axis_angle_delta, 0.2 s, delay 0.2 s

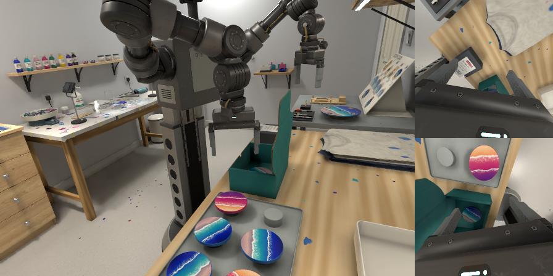R 459 -242 155, 0 1 -100, -73 -69 0, 110. L 440 220 270, 0 0 -100, 91 -43 0, 110. Base. Camera 879 -712 449, -70 61 -37, 68 73 -8

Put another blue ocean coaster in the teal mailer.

right position: 3.3 -7.3 -1.1; rotation: -0.01 0.00 -1.00 18.2
left position: 0.0 0.0 0.0
base: 0.0 0.0 0.0
